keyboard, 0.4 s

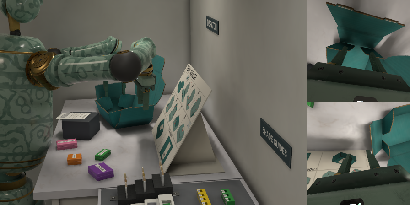R -56 476 1673, -5 99 16, -36 -17 92, 45. L -190 523 2027, 0 100 1, 94 -1 35, 67. Base. Camera 610, -1 27 96, 100 3 0

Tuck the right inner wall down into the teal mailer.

R> a7 f71 w23 i15 j6
